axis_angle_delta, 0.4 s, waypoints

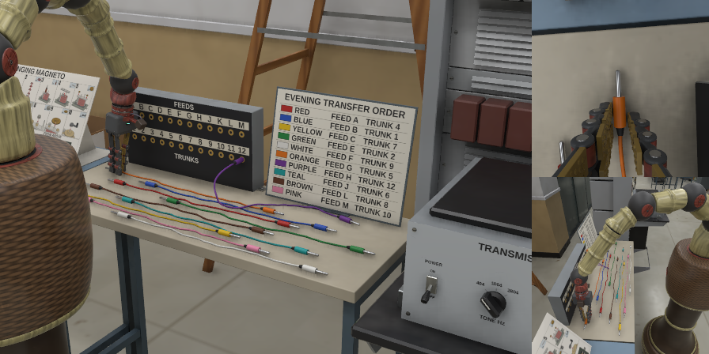R 630 394 22, -6 13 -99, 99 13 -4, 17. Base. Camera -649 -1320 803, 70 61 -36, 65 -76 -1

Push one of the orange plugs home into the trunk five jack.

position: 0.0 0.0 0.0; rotation: 0.19 -0.98 -0.01 0.4; gripper: 0.0
base: 0.0 0.0 0.0
